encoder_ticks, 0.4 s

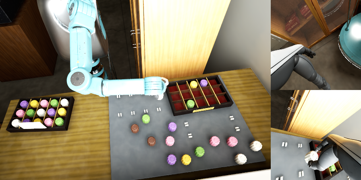R joints -34 58 46 93 99 -75 -63, 302 -548 923, 0 1 -100, 78 63 0, 19, tips 15 23 124, 16 70 126, 7 44 67. L joints -25 22 -17 53 40 -3 -13, 40 350 493, -34 0 -94, -94 0 34, 96, tips 15 12 123, 21 -106 124, 4 -106 125. Torso joints 341. Base. Camera 78 -991 1642, 13 57 -81, 95 -31 -6
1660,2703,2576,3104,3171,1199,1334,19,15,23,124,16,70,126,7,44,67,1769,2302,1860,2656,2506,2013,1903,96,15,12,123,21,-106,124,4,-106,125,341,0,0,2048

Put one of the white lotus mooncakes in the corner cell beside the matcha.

1921,2866,2252,2834,3285,1262,1244,4,15,29,123,16,64,125,7,44,67,1770,2302,1858,2653,2508,2014,1904,96,15,12,123,21,-106,124,4,-106,125,341,0,0,2048
